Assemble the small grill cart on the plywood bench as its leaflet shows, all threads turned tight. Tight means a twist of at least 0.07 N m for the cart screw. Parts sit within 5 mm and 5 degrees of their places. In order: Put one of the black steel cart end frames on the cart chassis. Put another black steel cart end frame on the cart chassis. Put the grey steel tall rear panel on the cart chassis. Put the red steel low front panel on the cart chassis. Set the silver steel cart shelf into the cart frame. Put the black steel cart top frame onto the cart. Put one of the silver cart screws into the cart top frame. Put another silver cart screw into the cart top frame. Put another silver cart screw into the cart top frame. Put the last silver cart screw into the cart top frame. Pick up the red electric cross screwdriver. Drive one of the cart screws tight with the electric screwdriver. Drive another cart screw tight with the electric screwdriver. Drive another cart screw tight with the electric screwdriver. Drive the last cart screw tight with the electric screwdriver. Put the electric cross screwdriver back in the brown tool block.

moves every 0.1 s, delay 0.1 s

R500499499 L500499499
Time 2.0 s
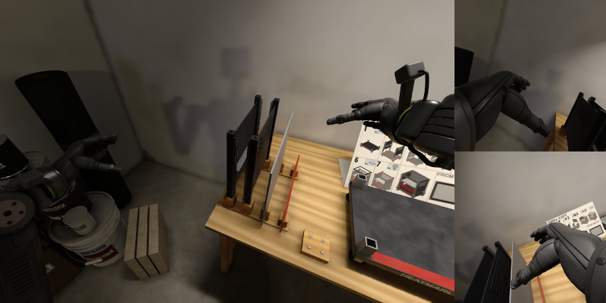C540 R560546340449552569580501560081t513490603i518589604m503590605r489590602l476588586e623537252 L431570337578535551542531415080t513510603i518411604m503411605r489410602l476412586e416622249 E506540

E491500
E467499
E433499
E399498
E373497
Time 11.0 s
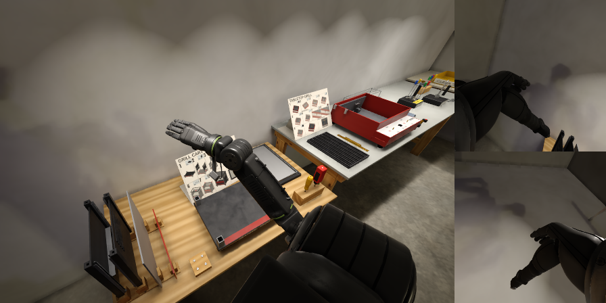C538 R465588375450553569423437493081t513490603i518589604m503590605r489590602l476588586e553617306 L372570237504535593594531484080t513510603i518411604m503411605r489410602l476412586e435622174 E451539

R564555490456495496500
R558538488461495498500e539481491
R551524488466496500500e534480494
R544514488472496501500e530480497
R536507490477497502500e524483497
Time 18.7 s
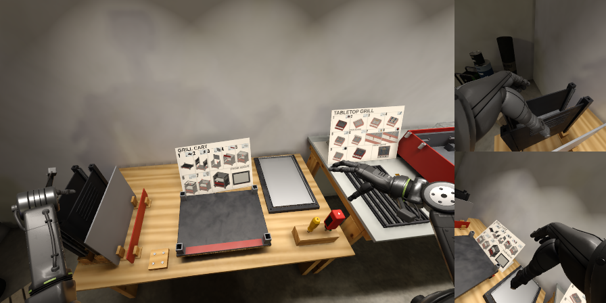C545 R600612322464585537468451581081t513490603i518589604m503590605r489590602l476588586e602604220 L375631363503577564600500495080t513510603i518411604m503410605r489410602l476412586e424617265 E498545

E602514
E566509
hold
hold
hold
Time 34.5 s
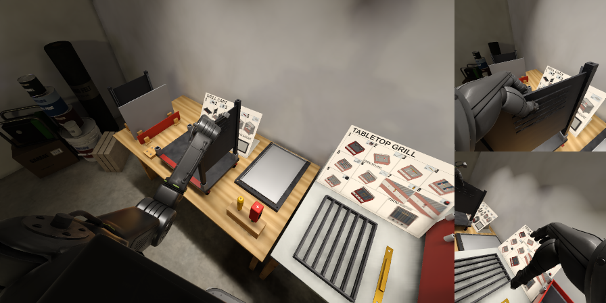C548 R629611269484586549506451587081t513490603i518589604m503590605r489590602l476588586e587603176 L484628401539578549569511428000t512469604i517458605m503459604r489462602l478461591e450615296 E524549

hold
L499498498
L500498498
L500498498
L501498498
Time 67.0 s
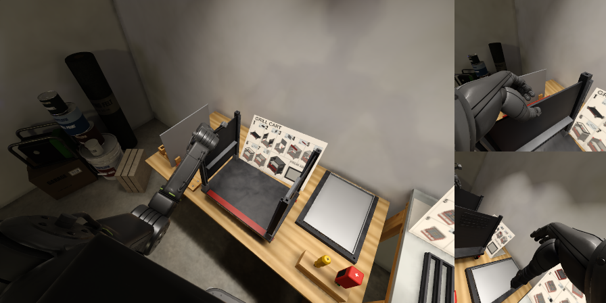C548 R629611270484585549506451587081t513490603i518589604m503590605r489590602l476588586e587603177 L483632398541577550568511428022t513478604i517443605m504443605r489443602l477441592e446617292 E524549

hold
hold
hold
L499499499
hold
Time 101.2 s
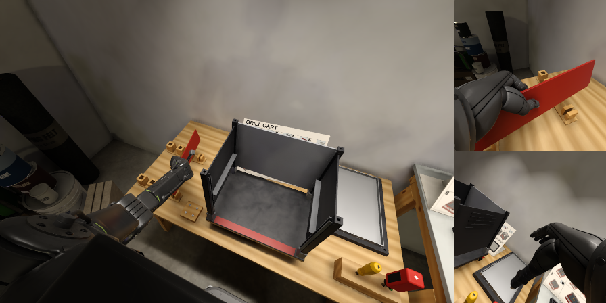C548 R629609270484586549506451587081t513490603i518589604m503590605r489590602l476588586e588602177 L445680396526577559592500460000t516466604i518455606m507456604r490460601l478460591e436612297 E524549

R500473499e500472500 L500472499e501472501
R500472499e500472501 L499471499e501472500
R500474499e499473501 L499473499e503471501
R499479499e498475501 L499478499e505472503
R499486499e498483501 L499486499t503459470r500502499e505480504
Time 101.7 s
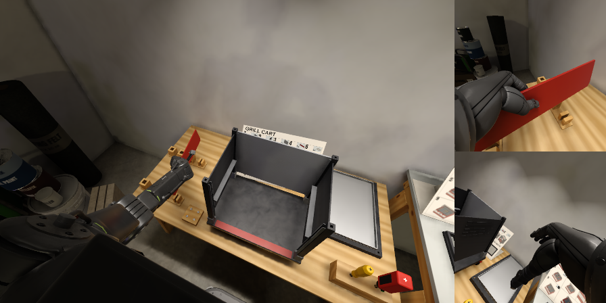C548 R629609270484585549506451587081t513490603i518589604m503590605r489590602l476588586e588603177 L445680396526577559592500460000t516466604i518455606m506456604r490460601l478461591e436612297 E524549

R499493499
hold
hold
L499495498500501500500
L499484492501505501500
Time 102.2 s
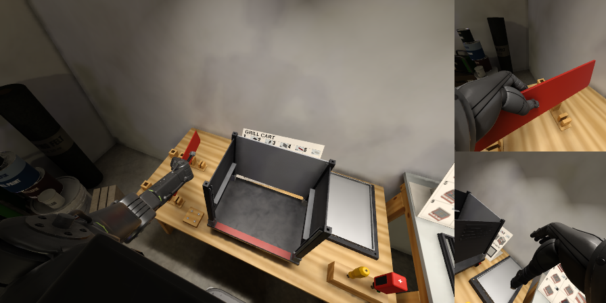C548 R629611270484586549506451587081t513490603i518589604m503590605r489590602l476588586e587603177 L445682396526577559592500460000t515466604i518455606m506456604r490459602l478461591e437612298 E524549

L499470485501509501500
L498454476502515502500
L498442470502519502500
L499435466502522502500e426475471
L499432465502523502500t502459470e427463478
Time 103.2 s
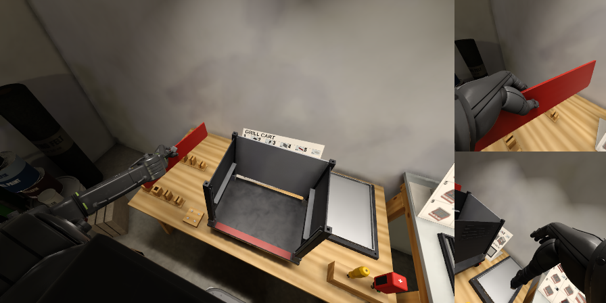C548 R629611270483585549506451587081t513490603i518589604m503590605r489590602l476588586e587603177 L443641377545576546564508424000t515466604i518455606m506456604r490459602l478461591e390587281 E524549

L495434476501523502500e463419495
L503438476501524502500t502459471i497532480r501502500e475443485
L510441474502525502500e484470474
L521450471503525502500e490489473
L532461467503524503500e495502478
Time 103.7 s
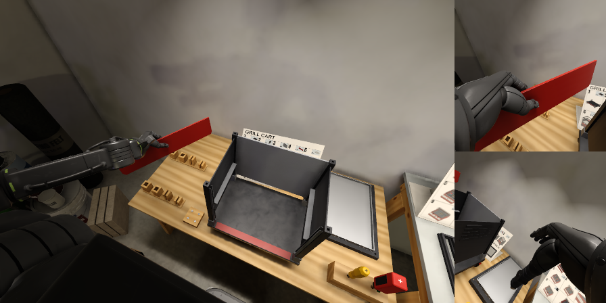C548 R630611270484585549506451587081t513490603i518589604m503590605r489590602l476588586e588603177 L442619368554578532540510409000t515466604i518455606m506456604r490459602l478461591e380567278 E524549

L545475464503523503500e500510489
L554486463503522502500
L561494462503521502500
L563498462502521502500
L562499464502520502500e508487537
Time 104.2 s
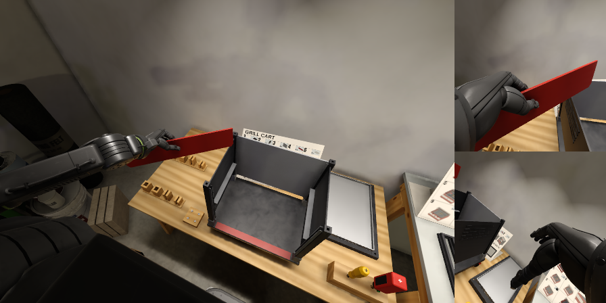C548 R630611270484586549506451587081t513490603i518589604m503590605r489590602l476588586e588603178 L459609354559579517509514401000t514466604i518455606m506456604r490459603l478460591e380569274 E524549

L558500466501519502500e510484542
L555500467501518502500e514499537
L555500466501518502500t501459470e519523528
L559499465502519502500e527547521
L563498463502520502500e535558520
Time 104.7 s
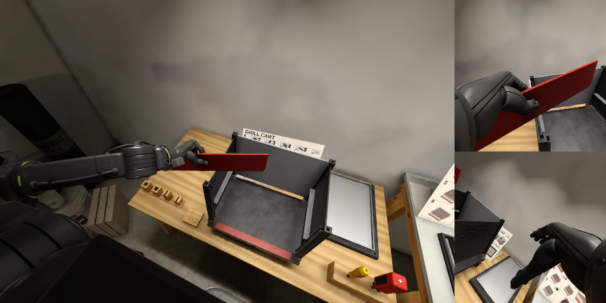C548 R629611270484586549506451587081t513490603i518589604m503590605r489590602l476588586e587603177 L483609340559581503484516403000t514466604i518455606m506456604r490459603l478460591e384568287 E524549

L566498462502521502500e544560522
L567498461502521502500e551556523
L566500462502520501500e554551522
L560504465502518501500
L551509471501514501500
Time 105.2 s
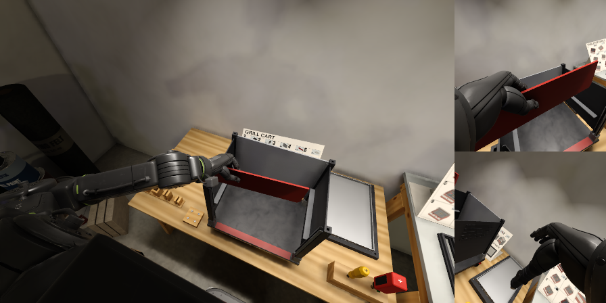C548 R629611270484586549506451587081t513490603i518589604m503590605r489590602l476588586e587603177 L510610324555583489456517412000t514466604i518455606m506456604r490459603l477460591e404595297 E524549

L538514479
L525515486
L513511492
hold
hold
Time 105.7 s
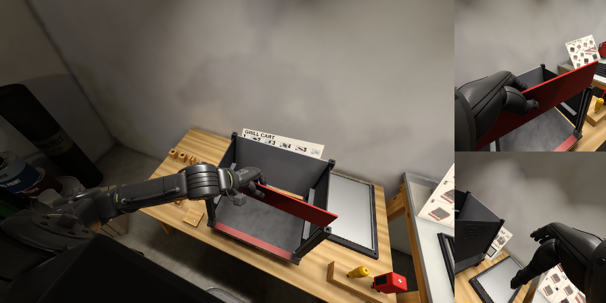C548 R629611270484585549506451587081t513490603i518589604m503590605r489590602l476588586e587603177 L523615317552584484447517417000t514466604i518455606m506456604r490459603l477460591e414603297 E524549

hold
hold
L497502500500499499500
L496505500499497499500t501459471l501501500
L495509500
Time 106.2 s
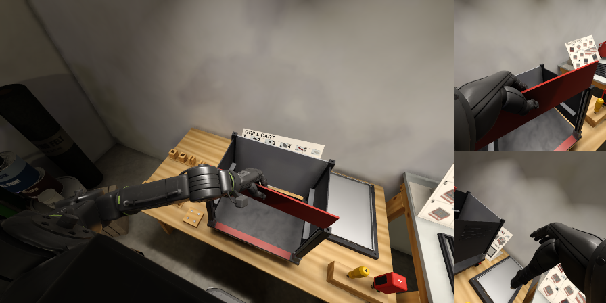C548 R629611270484585549506451587081t513490603i518589604m503590605r489590602l476588586e587603177 L523616317553583485448518417000t514466604i518455606m506456604r490459603l477460591e415603297 E524549

L496510500
L498509500
L499508500
L500506500
L499506499
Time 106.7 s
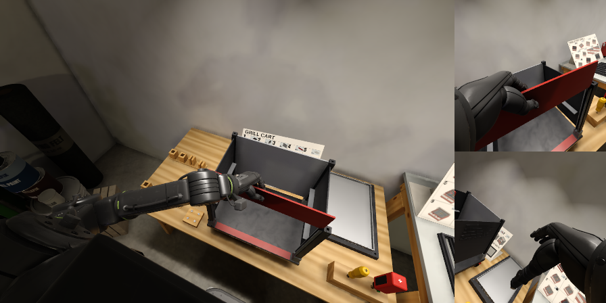C548 R629611270484585549506451587081t513490603i518589604m503590605r489590602l476588586e587603177 L523620318554583485450517415000t514467604i518455606m506456604r490459603l478461592e414604294 E524549

L499505499
L499505498500500499500t500459471i496532479
L499505499
L499505499500500498500
L498505500
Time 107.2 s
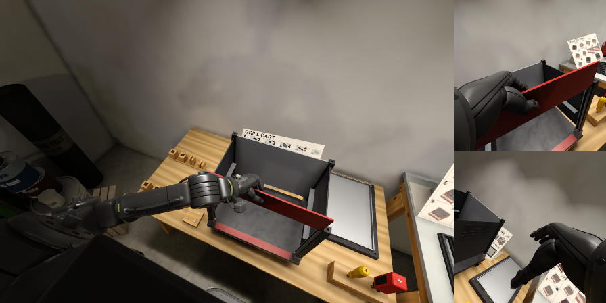C548 R629611270484585549506451587081t513490603i518589604m503590605r489590602l476588586e587603177 L523622317554583485450517415000t513467604i518455606m506457604r490459603l478461592e413605293 E524549

L498505499499500498500
L498505499499500498500
L498505499
hold
L498502500
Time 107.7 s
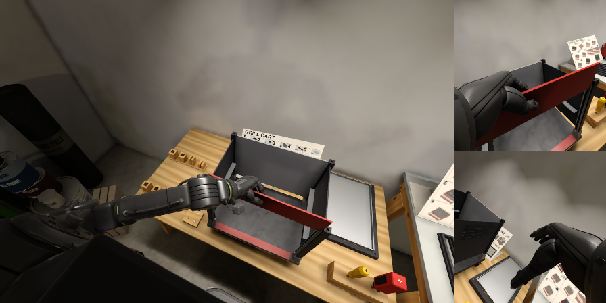C548 R629611270484585549506451587081t513490603i518589604m503590605r489590602l476588586e587603178 L523625317556581484450518415000t513467604i518456606m506457604r490459603l478460592e412605292 E524549

hold
hold
hold
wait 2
L498494499
L498490499
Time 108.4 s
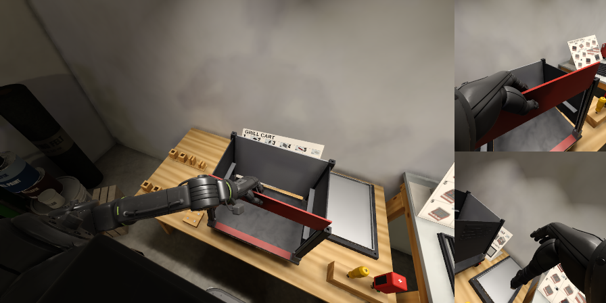C548 R629611270484585549506451587081t513490603i518589604m503590605r489590602l476588586e587603178 L523625318556581484450518415000t513467604i518456606m506457604r490459603l478460592e412605291 E524549

L498486499
L498485500
L498484500
L499485499
L499489499
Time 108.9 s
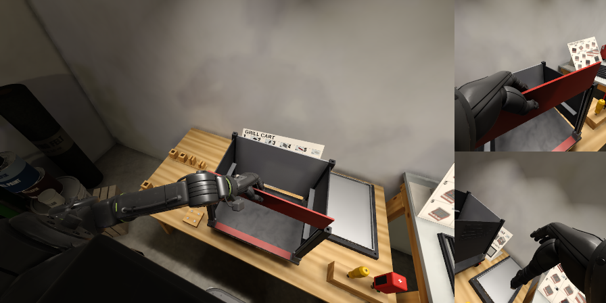C548 R629611270484585549506451587081t513490603i518589604m503590605r489590602l476588586e587603177 L522620318556581484450518415000t513467604i518456606m506457604r490459603l478460592e412604293 E524549

L499493499
hold
hold
hold
L499497499499499501500
L499495499498498502500
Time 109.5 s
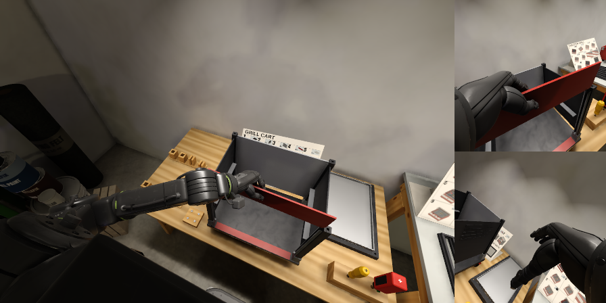C548 R629611270484585549506451587081t513490603i518589604m503590605r489590602l476588586e587603177 L522618318556581484450518415000t513467604i518456606m506457604r490459603l478460592e413604294 E524549

L499494499497498503500
L499494499497498504500
L499499499
L499504499499499502500
L499507499
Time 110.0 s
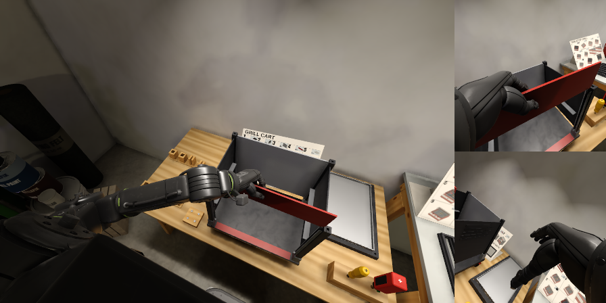C548 R629611270484585549506451587081t513490603i518589604m503590605r489590602l476588586e587603177 L522617317553583483452513413000t513467604i518456606m506457604r490459603l478460592e415604295 E524549

L499507499
L500506499
L500505499
L500505499
L499505499
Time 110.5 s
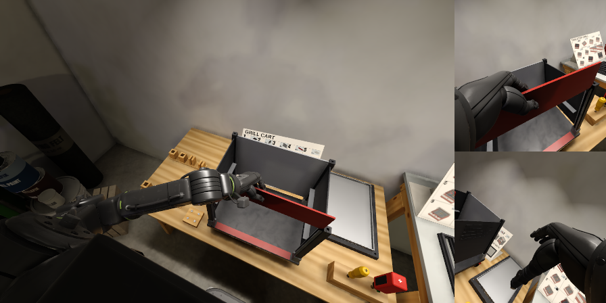C548 R629611270484585549506451587081t513490603i518589604m503590605r489590602l476588586e587603177 L523620317553583483452512413000t513467604i518456606m506457604r490458603l478460592e415605295 E524549

L499505499500500499500
L498505500500500498500
L498506500499500498500
L497506500499500498500
L498505499e496498499
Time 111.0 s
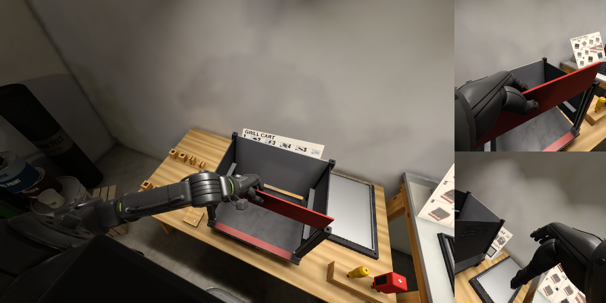C548 R629611270484585549506451587081t513490603i518589604m503590605r489590602l476588586e587603177 L523623317554582482452513413000t513467604i518456606m506457604r490458603l477460592e414606293 E524549

L498504499500500498500e496498499
L498503499
hold
Lt502459471i496532479l502502499
hold
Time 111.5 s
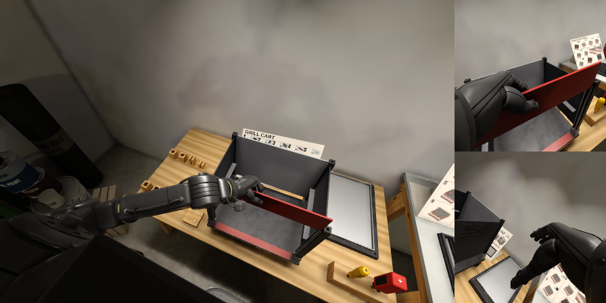C548 R629611270484585549506451587081t513490603i518589604m503590605r489590602l476588586e587603177 L523624317555581482452513413000t513467604i518456606m506457604r490458603l477460592e413605292 E524549

hold
L498503500
L497508500
L497513500
L497517500
L497520500
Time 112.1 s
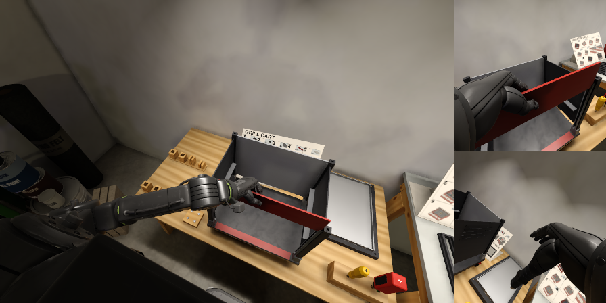C548 R629611270484585549506451587081t513490603i518589604m503590605r489590602l476588586e587603177 L522627318555581482452513413000t513467604i518456606m506457604r490459603l478460592e412605292 E524549

L497523500
L498529499
L498535499499500499500
L498540500
L498543499
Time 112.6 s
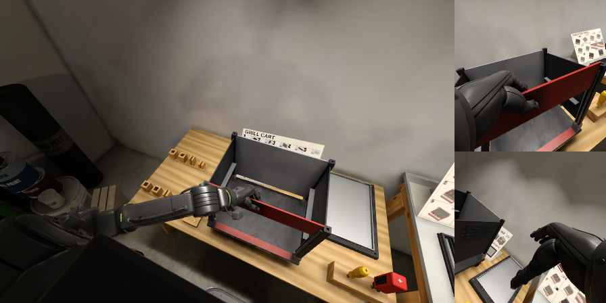C548 R629611270484585549506451587081t513490603i518589604m503590605r489590602l476588586e587603178 L522638318556581482452513413000t513467604i518456606m506457604r490459603l478461592e412607288 E524549

L498543499m498510494l500502499
L498544499
L498544499
L498544499
L498544499e512510491
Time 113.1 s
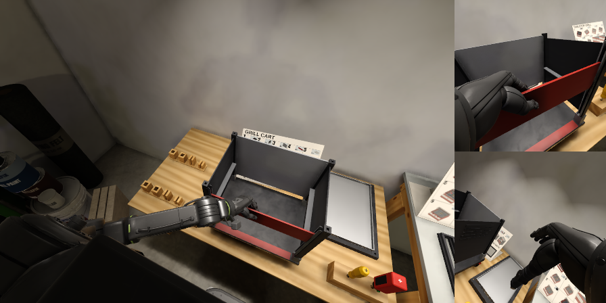C548 R629611270484585549506451587081t513490603i518589604m503590605r489590602l476588586e587603178 L522658318556581481452513413000t513467604i518456606m506457604r490459603l477461591e416612282 E524549

L498544499e514510492
L498544500e515510493
L498544499500499500500e517510493
L498544500
L498543500
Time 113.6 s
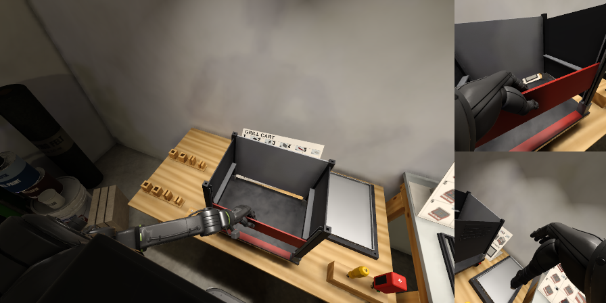C548 R629611270484585549506451587081t513490603i518589604m503590605r489590602l476588586e587603178 L522676318556581481452513413000t513467604i518456606m506457604r490459603l477461591e422616280 E524549

L498539500
L498533500
L498524499
L498517499
L498510499
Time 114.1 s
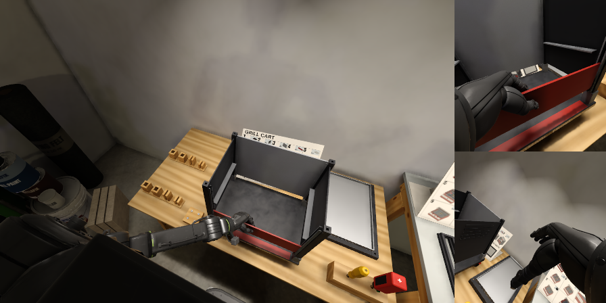C548 R629611270484585549506451587081t513490603i518589604m503590605r489590602l476588586e587603178 L522688318556581481453513413000t513467604i518456606m506457604r490459603l477461591e427619278 E524549

hold
hold
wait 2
Lt498477489i498518491m499505497r500501500l501501500
Lt500499500i500501500m500501500r500501500l501500500
Lt500501500i500499500m500499500r500499500l500499500
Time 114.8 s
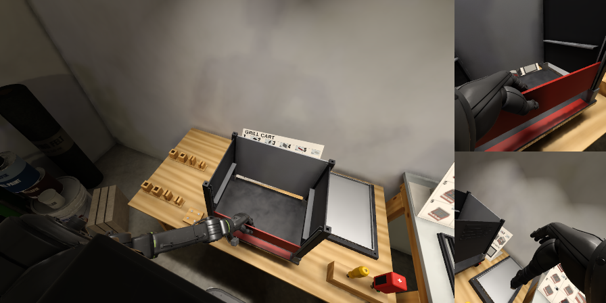C548 R629611270484585549506451587081t513490603i518589604m503590605r489590602l476588586e587603178 L522690318556581482453513413000t513468604i518456606m505457604r490458603l477461592e429619278 E524549

Lt500501500i500498500m501498500r500498500l499498500
Lt499501499i500496500m501498499r500497500l498497500
Lt499502499i500497499m501497500r500497500l499496500
Lt499507500i500488499m500491501r500488499l499488501
Lt499509500i500486498m499489501r500490499l500485500
